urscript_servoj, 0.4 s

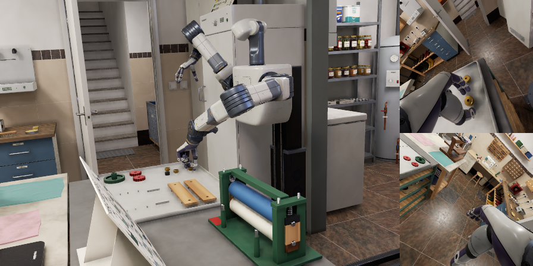R joints 148 16 74 104 68 95 57, 193 -596 379, 0 0 -100, 100 0 0, 96, tips 15 -12 123, 21 106 124, 4 106 125, -13 107 122, -28 104 102. L joints 89 34 -117 116 66 -30 17, 415 6 23, -1 0 -100, -24 97 0, 38, tips 15 -20 124, 24 -73 125, 7 -73 125, -10 -40 66, -22 -39 60. Torso joints 748. Base. Camera 914 1488 501, -34 -92 -20, -93 36 -6
servoj([2.5804, 0.2717, 1.2868, 1.8163, 1.1865, 1.6523, 0.9869]) # right
rq_move(0) # right
set_thumb([0.015, -0.012, 0.123]) # right
set_index([0.021, 0.106, 0.124]) # right
set_middle([0.004, 0.106, 0.125]) # right
set_ring([-0.013, 0.107, 0.122]) # right
set_little([-0.028, 0.104, 0.102]) # right
servoj([1.5526, 0.5882, -2.0398, 2.0203, 1.1548, -0.5196, 0.2885]) # left
rq_move(154) # left
set_thumb([0.015, -0.020, 0.124]) # left
set_index([0.024, -0.073, 0.125]) # left
set_middle([0.007, -0.073, 0.125]) # left
set_ring([-0.010, -0.040, 0.066]) # left
set_little([-0.022, -0.039, 0.060]) # left
set_torso([0.748])
set_base([0.000, 0.000, 0.0000])

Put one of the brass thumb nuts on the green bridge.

servoj([1.5468, 0.5888, -2.0400, 2.0182, 1.1463, -0.5184, 0.2902]) # left
rq_move(157) # left
set_thumb([0.015, -0.023, 0.124]) # left
set_index([0.023, -0.071, 0.125]) # left
set_middle([0.007, -0.071, 0.125]) # left
set_little([-0.021, -0.040, 0.059]) # left
set_base([0.000, 0.000, 0.0001])
